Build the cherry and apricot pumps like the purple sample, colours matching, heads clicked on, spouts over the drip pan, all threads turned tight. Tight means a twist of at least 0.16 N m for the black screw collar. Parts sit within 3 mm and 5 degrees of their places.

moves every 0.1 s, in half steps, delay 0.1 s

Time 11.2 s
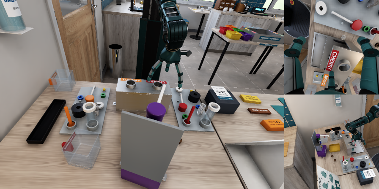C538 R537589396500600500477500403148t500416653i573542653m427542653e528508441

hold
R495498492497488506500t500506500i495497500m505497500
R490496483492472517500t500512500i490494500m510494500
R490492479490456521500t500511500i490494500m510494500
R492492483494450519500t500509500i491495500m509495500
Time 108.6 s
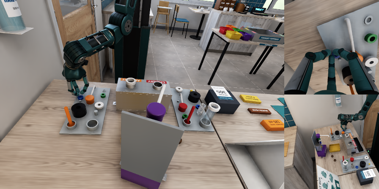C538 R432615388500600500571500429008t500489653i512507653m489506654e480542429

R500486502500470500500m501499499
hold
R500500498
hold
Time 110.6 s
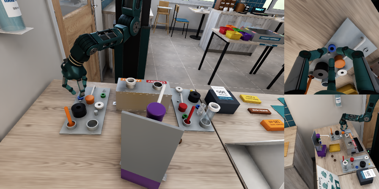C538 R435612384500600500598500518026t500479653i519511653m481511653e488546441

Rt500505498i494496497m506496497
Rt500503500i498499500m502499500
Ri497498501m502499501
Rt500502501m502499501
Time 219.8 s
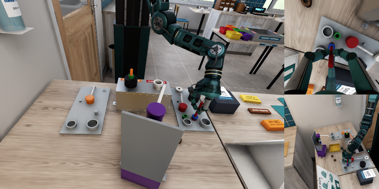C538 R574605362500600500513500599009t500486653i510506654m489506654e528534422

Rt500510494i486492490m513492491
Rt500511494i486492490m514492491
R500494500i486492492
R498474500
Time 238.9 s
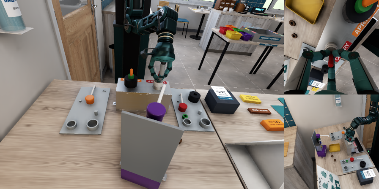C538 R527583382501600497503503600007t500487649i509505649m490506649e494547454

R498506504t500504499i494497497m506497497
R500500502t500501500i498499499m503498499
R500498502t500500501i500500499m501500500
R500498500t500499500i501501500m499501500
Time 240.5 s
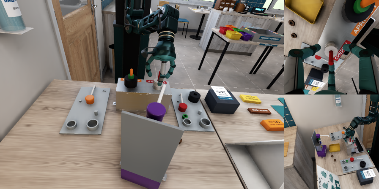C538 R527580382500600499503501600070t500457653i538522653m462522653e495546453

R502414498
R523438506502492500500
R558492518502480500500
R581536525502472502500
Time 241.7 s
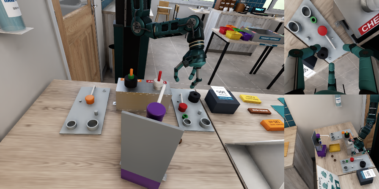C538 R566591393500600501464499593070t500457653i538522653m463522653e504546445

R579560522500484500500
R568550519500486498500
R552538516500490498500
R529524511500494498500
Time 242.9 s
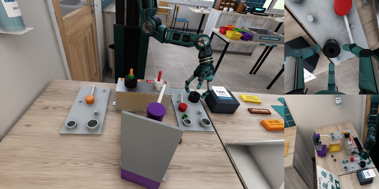C538 R583609398500600500452500588070t500457653i538522653m463522653e516543442

R500528500
R500522500
R500514500
hold
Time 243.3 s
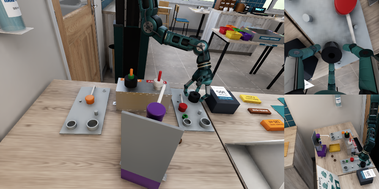C538 R583614398500600500452500588070t500457653i538522653m463522653e517543441

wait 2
Rt500505500i496497500m505497500
hold
Rt500505500i496497500
Rt500506500i495497500m505497500
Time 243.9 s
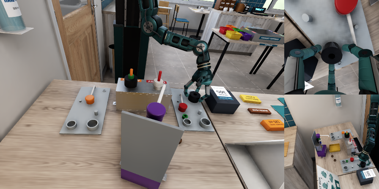C538 R583614398500600500452500588063t500460653i535520653m466520653e517543441

Rt500506500m505497500
Rt500506500i495497500m505497500
Rt500500499i499499500m500500499
Rt500505498i494497498m506496498
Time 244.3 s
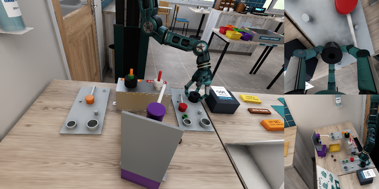C538 R583614398500600500452500588054t500465653i531518653m469518653e517543441

Rt500510497i489494496m512493496
Rt500513497i485492495m516491495
R500486500t500513496
R498464500
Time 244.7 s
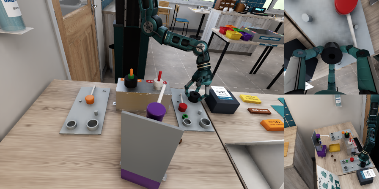C538 R583614398500600500452500588052t500466653i530517652m470517652e517543441

R490440497500502500500
R473424491500504500500
R454416487500508500500
R440416482500512500500
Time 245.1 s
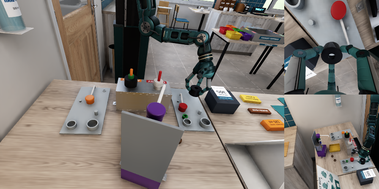C538 R578599396501600500455500589052t500466652i530517652m470517652e512544443

R434420481500514502500
R431424479500514502500
R429428478500516502500
R425430478500518502500
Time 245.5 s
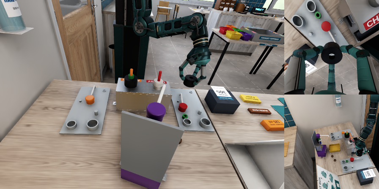C538 R566585393501600500463500593052t500466652i530517652m470517652e507545444

R423432476500520502500
R421434477500522500500
R417438475500524502500
R415442475500526502500
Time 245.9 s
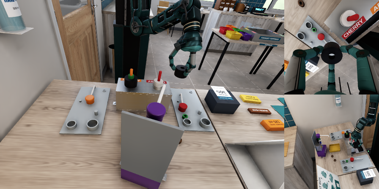C538 R550571389501600500477500597052t500466652i530517652m470517652e503546445

R415448473500528502500
R415458473500528502500
R427478476500526502500
R448502484500518502500
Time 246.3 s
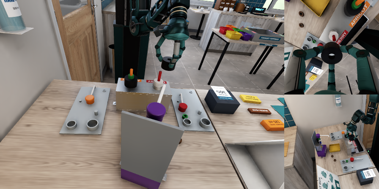C538 R531561383501600500498500600052t500466652i530517652m470517652e502546442

R469516491500510502500
hold
R498504498500502500500
hold
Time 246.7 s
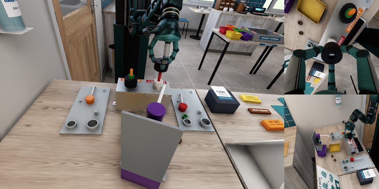C538 R527563382500600500502500600052t500466652i530517652m470517652e500546444

hold
R500504498
R500510498
R500516500
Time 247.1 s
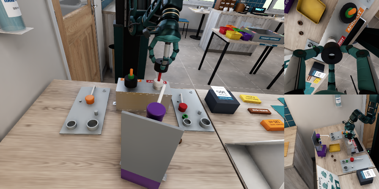C538 R527563382500600500503500600052t500466652i530517652m470517652e500546444

R500522500
R502538500
R502552500
R500564500
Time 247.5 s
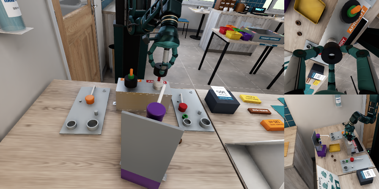C538 R527571381500600501503499600052t500466652i530517652m470517652e498546448

R500566500
R500556500
R500536500498502500500
R500520500498516500500
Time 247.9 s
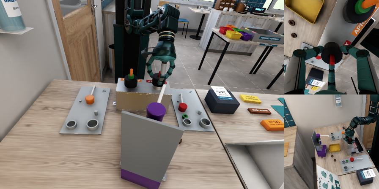C538 R527582381500600501503499600052t500466652i530517652m470517652e495546451

R500508500500528500500
R500502500500522500500
Rt500512497i486493496m515490495
hold
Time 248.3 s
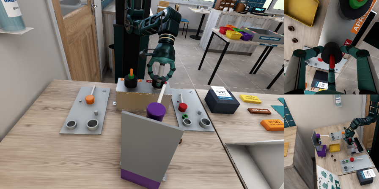C538 R527583382500600500516500599052t500466652i530517652m470517652e495546451

Ri486493496m514490495
Rt500509498i490495497m511493497
Rt500503499i496498499m504497499
Rt500499500i501500500m499500500
Rt500499500m499501500
R500500500t500498500i501501500m498501500
Rt500498500i502501500m498501500
R500498496500498500500t500494500i505503500m495503500
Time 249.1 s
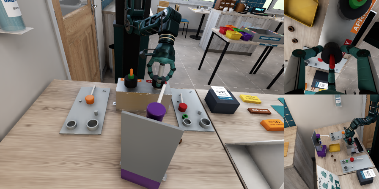C538 R527583382500600500516500599057t500464653i532518652m468519653e495546451

R500498478500484500500t500489500i509505500m491505500
R504496463500472500500t500490500i509505500m492505500
R529498469500478500500
R553500488
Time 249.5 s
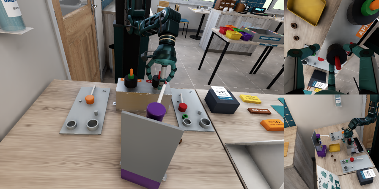C538 R528583377500600500504500600076t500453653i540523652m460523653e497546449

R551500525
R537500558i490494500
R506500570i483490500
R471500566i485491500
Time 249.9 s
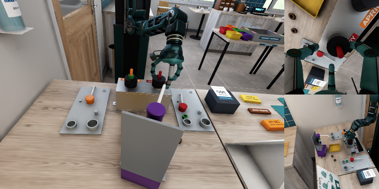C538 R535583383500600500502500600084t500452653i548527652m459524653e498546448

R440500541i495497500
R423502513i501501501
R418502487t500512499i503502500
R436502465t500516499
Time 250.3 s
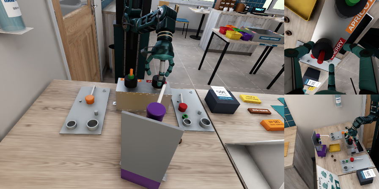C538 R524583388500600500502500600085t500442653i540523653m458524653e490546458

R473500441t500510499
R508500427t500501500
R540500427t500497500
R556502444m513492499
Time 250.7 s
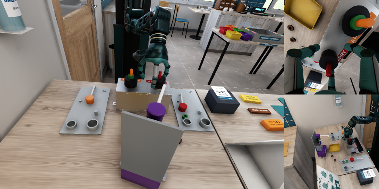C538 R521583378501600501501499600087t500455652i541524652m446531653e494546454

R564502481m515491499
R565498521m506497499
R550498555m500500501
R538498574m498501501
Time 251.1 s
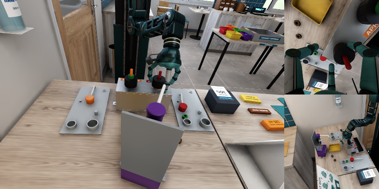C538 R532584375499600500502500600087t500452652i553531652m461523652e499546445

R508498574i485491500
R473500561i487493500m499501500
R440502537i496498500
R421502513t500502500i501501500
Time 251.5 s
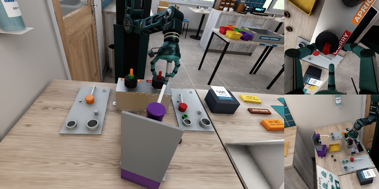C538 R533583389501600499502501600082t500445652i539523652m459524653e493546454

R418504487t500511500
R438502465t500515500
R473500441t500510500
R508500427t500501500
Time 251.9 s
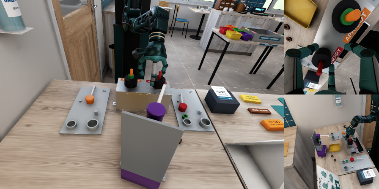C538 R518584384501600500502500600079t500453652i541524652m457525653e491546459

R540500427t500498500
R556502444m513492500
R564502481t500498500m515491499
R565498521m506497499
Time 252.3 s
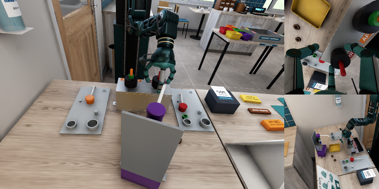C538 R527584373500600501502499600080t500452652i541524652m457525653e497546447

R552498555m501500500
R538498574m498501501
R508498572i485491500m498501501
R473500561i487492499m498501500
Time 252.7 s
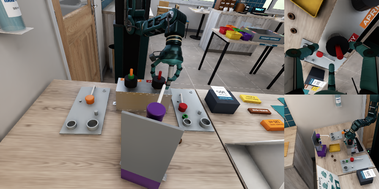C538 R535584384500600499502501600083t500452652i547527652m459523652e497546449

R440502537i496498500
R421502513i501500500
R418504487t500511500
R438502465t500515500i502501500
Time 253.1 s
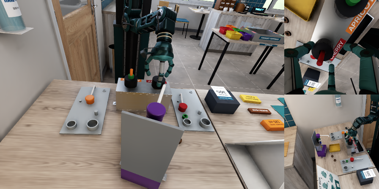C538 R524584388500600500502500600085t500442652i540523652m458524652e490546459

R473500441t500509500
R506500427t500501500
R538500427t500498500m505497500
R556500444m514492500
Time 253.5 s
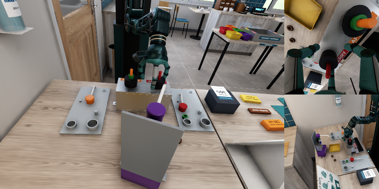C538 R521584378501600501501499600088t500454652i541524652m445532652e494546454

R565502483m516491500
R567500521t500499500m506497500
R552498553m500500501
R538498572m498501500
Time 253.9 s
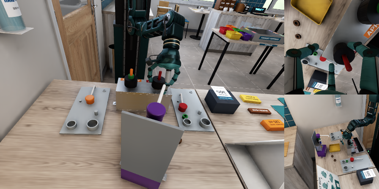C538 R532585375499600500502500600087t500452652i553531652m461523652e499546446

R506500574i485491500m498501500
R473500561i487492500
R440502537i496498500
R421502513i501500500
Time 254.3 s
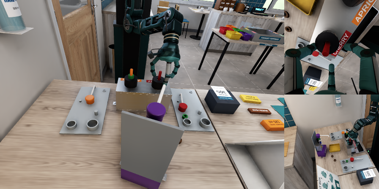C538 R533584389501600499502501600082t500445653i539523652m459524653e493546455

R418502487t500511500
R436500471t500515500i502501500
R467500471t500509499
Rt500501500
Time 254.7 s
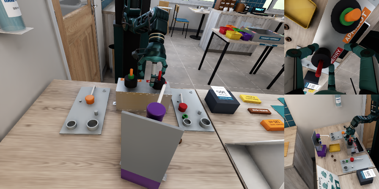C538 R518585385501600500502500600078t500453653i541524652m459524653e491546460

R501502492t500498500
hold
hold
Rt500499500
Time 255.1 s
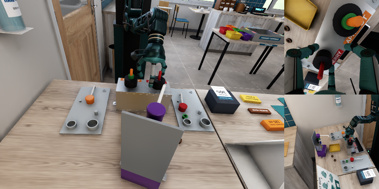C538 R518585384500600500502500600080t500452652i541524652m457525652e492546459

R503500492
R512500466
R526500441m503498500
R541500437
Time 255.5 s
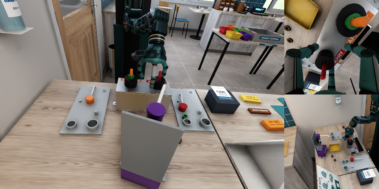C538 R519585381500600501502499600087t500452652i541524652m449529653e493546457

R553500454m515492500
R559502487m515492499
R559500520m505497499
R544500550m499501500
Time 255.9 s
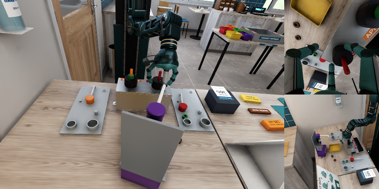C538 R531585375499600500502500600083t500452652i549528653m462522652e498546447

R530500567
R503500566i487492500m497502501
R472502553i490494499m498501500
R445502532i497498500
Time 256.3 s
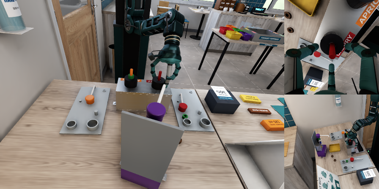C538 R533585387500600499502501600080t500452652i542524652m459524653e495546452

R429502510i501501500
R424502486t500509500
R440502466t500513499
R476498444
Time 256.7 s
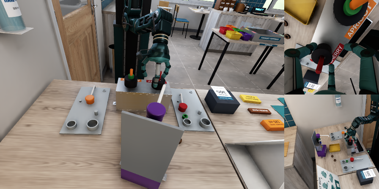C538 R521585386500600500502500600081t500450653i541524652m458524652e490546460

R509500435t500501500
R539498435t500498500
R553498448m511494500
R535502504m513493500
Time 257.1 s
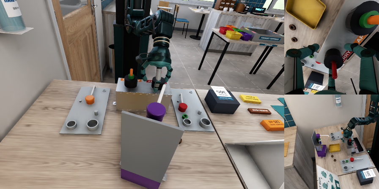C538 R524585376500600500501500600084t500453652i541524652m452528652e495546451

R511502549m506497500
R500498550m501500500
Rm498501500
hold
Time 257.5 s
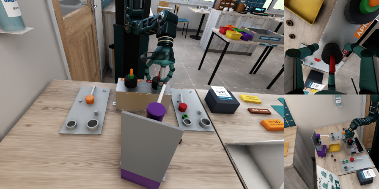C538 R527585382500600500502500600078t500452652i541524652m459523652e494546453

hold
hold
R498500500m501500500
Rt500505500i496498500m504498500
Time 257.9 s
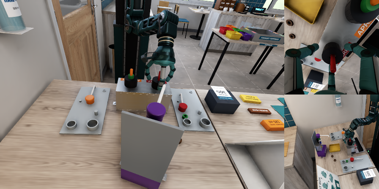C538 R527586381500600500502500600079t500452652i541524652m458524652e494546453

hold
Ri496498500m504498500
Rt500504500i496498500m504498500
Rt500504500i496498500m504498500
